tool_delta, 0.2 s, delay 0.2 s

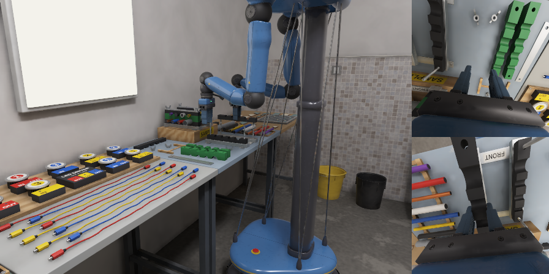R 187 316 1812, 0 100 0, -51 0 -86, 30. L 4 296 1597, 0 100 0, -52 0 -86, 42. Base. Camera 456, 0 23 97, 100 1 0

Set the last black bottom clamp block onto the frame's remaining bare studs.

R500500551500500500470 L500500500 B500500500
